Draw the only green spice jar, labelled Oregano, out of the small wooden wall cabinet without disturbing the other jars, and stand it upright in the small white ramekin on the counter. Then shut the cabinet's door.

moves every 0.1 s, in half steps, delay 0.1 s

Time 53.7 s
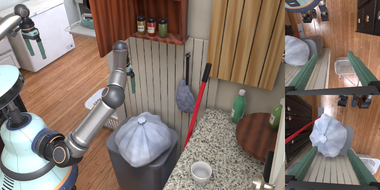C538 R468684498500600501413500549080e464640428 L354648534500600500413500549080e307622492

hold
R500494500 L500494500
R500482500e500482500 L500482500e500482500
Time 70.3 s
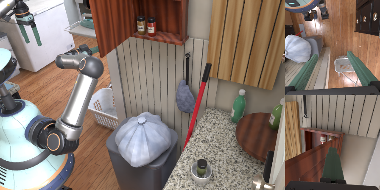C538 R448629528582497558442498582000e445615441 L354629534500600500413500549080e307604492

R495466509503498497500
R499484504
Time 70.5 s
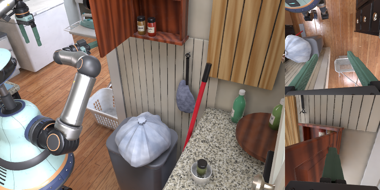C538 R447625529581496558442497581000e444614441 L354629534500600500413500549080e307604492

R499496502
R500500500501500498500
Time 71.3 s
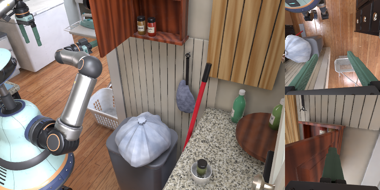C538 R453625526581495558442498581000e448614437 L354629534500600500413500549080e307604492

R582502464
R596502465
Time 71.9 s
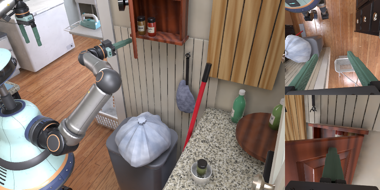C538 R484624520581495558442497581000e466620421 L354629533500600500413500549080e307604492

R592502533
R580502539
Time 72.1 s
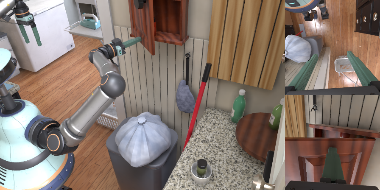C538 R495625523581495558442497581000e468623421 L354629533500600500413500549080e307604492

R559500539
R543500536
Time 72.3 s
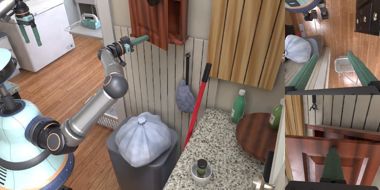C538 R502625528582495558442497582000e469625424 L354629534500600500413500549080e307604492

R530498531
R523500527
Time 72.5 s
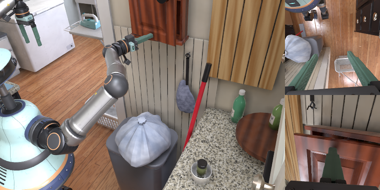C538 R506625531582495558442497582000e469626427 L354629534500600500413500549080e307604492

R516500522
R513500519
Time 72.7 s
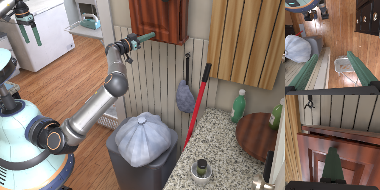C538 R507625534581495558442497581000e469627429 L354629533500600500413500549080e307604492

R510500514
R505500510
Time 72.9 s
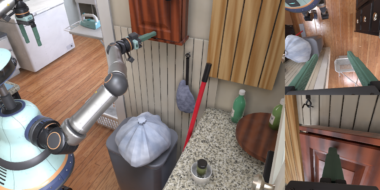C538 R509625536581495558442497581000e468628430 L354629534500600500413500549080e307604492

hold
R500500500
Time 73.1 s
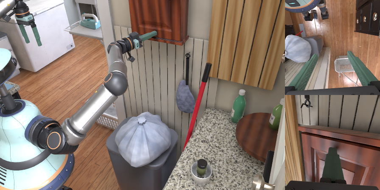C538 R509625536581495558442497581000e468628431 L354629534500600500413500549080e307604492

hold
hold
R499502489500500500540
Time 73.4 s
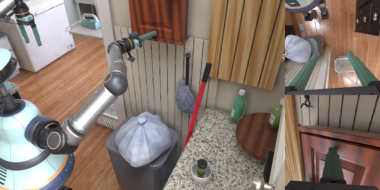C538 R509625536581495558442497581000e468628431 L354629534500600500413500549080e307604492

R496504473500500500540
R493506447500500500540e514492452
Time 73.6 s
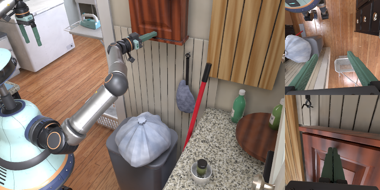C538 R509625533581495558442497581009e469628428 L354629534500600500413500549080e307604492

R490510429500500500540e520494433
R489512420502500501540e522500427
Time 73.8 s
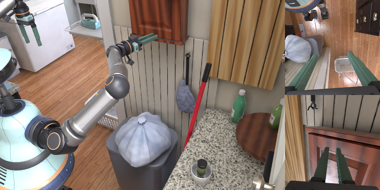C538 R508626528581495558442498581023e470627425 L354629534500600500413500549080e307604492

R489514425500500500540
R492510442500500500540
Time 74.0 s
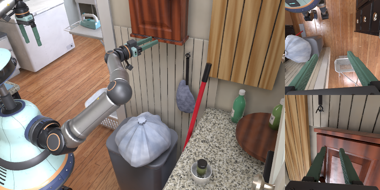C538 R506627519581495558442497581041e473627417 L354629533500600500413500549080e307604493

R495506465499500502535
R499502485
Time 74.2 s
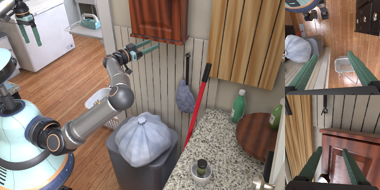C538 R505628513581495558441497581063e475628409 L354629533500600500413500549080e307604493

hold
R500500500
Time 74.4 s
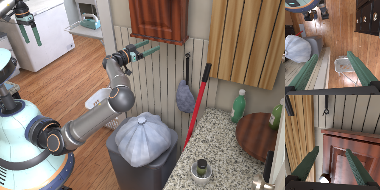C538 R505628512581495558441497581080e475629408 L354629534500600500413500549080e307604493

hold
hold
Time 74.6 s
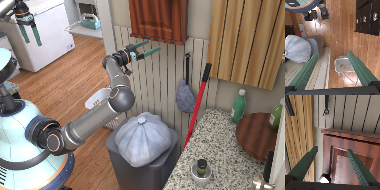C538 R505628512581495558442497581080e475628408 L354629534500600500413500549080e307604492

hold
hold
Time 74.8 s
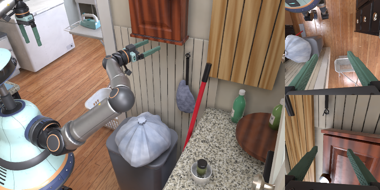C538 R505628512581495558442497581080e475628408 L354629534500600500413500549080e307604492

hold
hold
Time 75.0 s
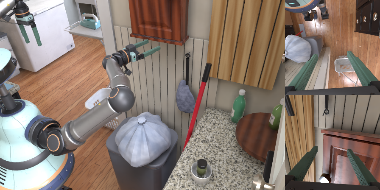C538 R505628512581495558442497581080e475628408 L354629534500600500413500549080e307604492

hold
hold
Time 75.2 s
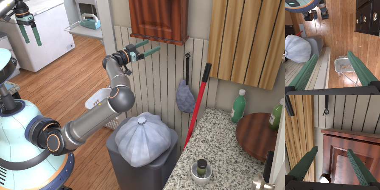C538 R505628512581495558442497581080e475628409 L354629534500600500413500549080e307604492

done
